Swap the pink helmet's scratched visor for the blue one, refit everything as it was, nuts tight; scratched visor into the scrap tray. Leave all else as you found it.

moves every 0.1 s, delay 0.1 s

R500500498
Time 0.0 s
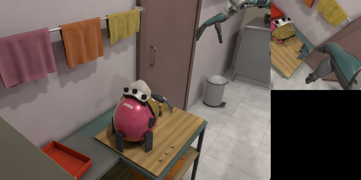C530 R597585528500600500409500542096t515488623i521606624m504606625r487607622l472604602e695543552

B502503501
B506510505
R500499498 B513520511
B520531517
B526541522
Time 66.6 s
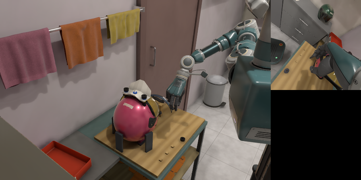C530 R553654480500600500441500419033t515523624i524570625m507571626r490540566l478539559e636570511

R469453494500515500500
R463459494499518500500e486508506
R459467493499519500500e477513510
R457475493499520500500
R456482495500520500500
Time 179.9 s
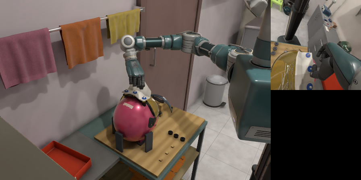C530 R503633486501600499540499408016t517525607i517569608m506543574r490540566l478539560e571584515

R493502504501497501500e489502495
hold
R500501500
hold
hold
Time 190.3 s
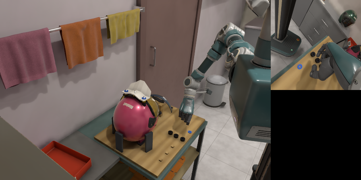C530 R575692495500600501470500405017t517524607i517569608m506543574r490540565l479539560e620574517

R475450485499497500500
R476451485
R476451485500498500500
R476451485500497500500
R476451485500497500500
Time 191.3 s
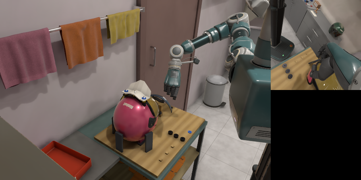C530 R549643481500600500480500402017t517524607i517569608m506543574r490540566l479539560e624564515

R454471489500494500500
R450479493500493500500
R447486498500493500500
R447496507500493500500
R450504516500493500500
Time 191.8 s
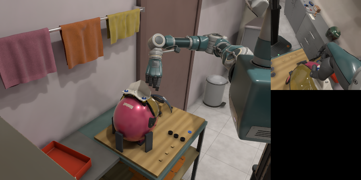C530 R524629478500600500491500400017t517524607i517569608m506543574r490540566l479539560e601591519

R454510524500494500500e449521487
R456513528501495501500e453512486
R457514529501495501500e454508484
R459514527501495501500e453504482
R468510521501496500500
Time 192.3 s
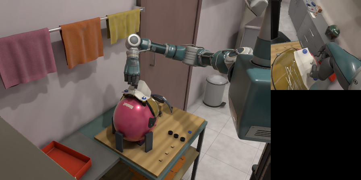C530 R500634490500600499501499400017t517524607i517569608m506543574r490540566l479539560e574603512

R479506514502497501500
R490504507
R497502503501499501500
hold
hold
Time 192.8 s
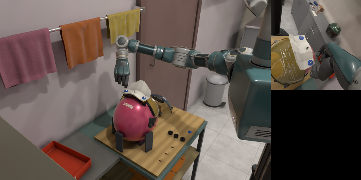C530 R489638497500600500506500400017t517524607i517569608m506543574r490540566l479539560e562602507

hold
R501504499
R501509499
R501515499
R501519499
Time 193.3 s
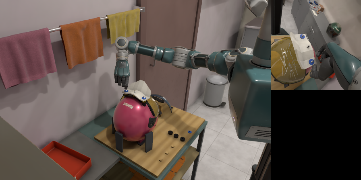C530 R489640498500600500506500400017t517524607i517569608m506543574r490540566l479539560e562603507

R501517498
R501511498
R502504498
R502501499
hold
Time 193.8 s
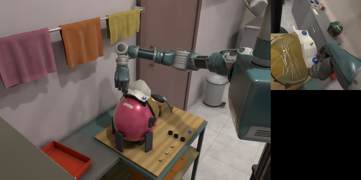C530 R489646498500600500506500400017t517524607i517569608m506543574r490540566l479539560e562606506

R501500499
Ri499500500
Rt501504499i500496500
Rt501505499i501495500
Ri501495500
Rt500503500i500495500
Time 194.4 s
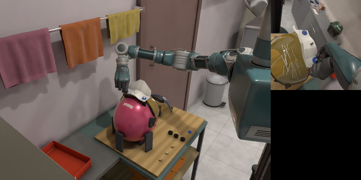C530 R489647498500600500506500400011t518528606i518565608m506543574r490540566l479539560e562606506

Ri500495500
Rt500502500i500501500
Rt500503500
Rt500500499i500498499
Rt500501499i501494499m500500498r500500498l500500498
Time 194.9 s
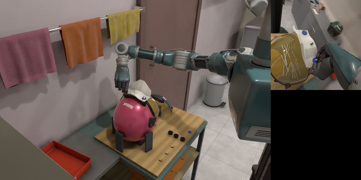C530 R489647498500600500506500400007t518532606i518564608m506543574r490540566l479539560e562606506

Rm500500497r500500497l501500497
Rt500502499m500500497r500500497
Rm500500497r500500497l501501497
Rm500500497r500500497
Rm500500497r500500497l500500498
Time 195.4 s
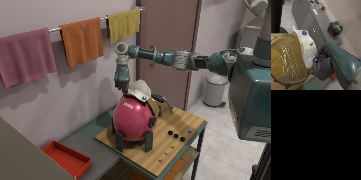C530 R489646497500600500506500400007t517531606i518562608m506543570r490540562l479539556e562606506

Rm500500497r500500497l500500498
R501499499
R501496499m500501498r500501498l500501498
R501491499
R501486499t501502499m500501498l500501499
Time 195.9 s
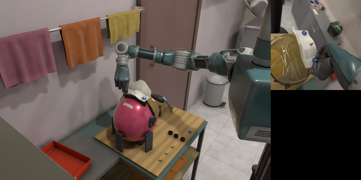C530 R489646498500600500506500400007t517531606i518562609m506544566r490541558l479540553e562605506

R501483499i501495497r499501499
R501481499
R501483499t500502500i500496499
R502489498r500501500
Rt499501501i499500502m500499510r500498509l501498507
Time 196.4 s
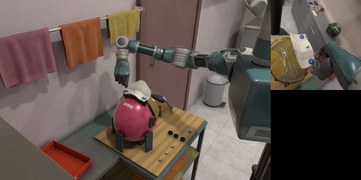C530 R489638498500600500506500400002t518534605i519557606m506545564r490542557l478541552e561603507

R501499498t499504501i500497502
Ri500496501
Rt500504500i501495500l500500502
Rt500503500
Rt500504500
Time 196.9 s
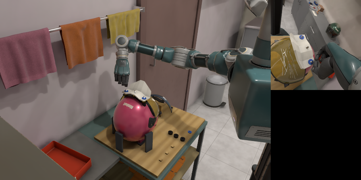C530 R489638498500600500506500400000t517538606i519553608m506543574r490540566l479539559e561603507

Rt500495500i499508500
Rt500488500i498514500
Rt500486500i498515500
hold
hold
hold
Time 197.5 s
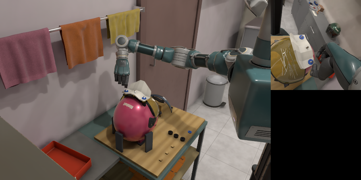C530 R489637498500600500506500400015t517526607i517568608m506544574r490540566l479539560e561603507

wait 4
R501498499
hold
R501501498
R502507497
R502513497
